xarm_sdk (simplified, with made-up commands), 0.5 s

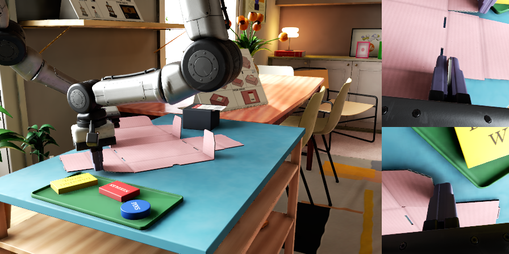R 116 -33 22, 4 -5 -100, -59 80 -6, 0. L 313 20 46, -71 -55 -44, -61 79 -1, 2. Base. Camera -698 -441 341, 95 20 -25, 20 -98 0
right.set_servo_cartesian([116.0, -33.5, 22.4, -176.5, 0.0, -143.6])
right.set_gripper_position(0)
left.set_servo_cartesian([313.1, 20.1, 46.2, -178.8, -63.8, -143.3])
left.set_gripper_position(22)
base.move(0.0, 0.0, 0.0)

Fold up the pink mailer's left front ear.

right.set_servo_cartesian([131.3, -53.6, 53.9, -170.5, 0.0, -143.7])
left.set_servo_cartesian([311.4, 21.4, 45.8, -179.8, -64.0, -143.4])
left.set_gripper_position(0)
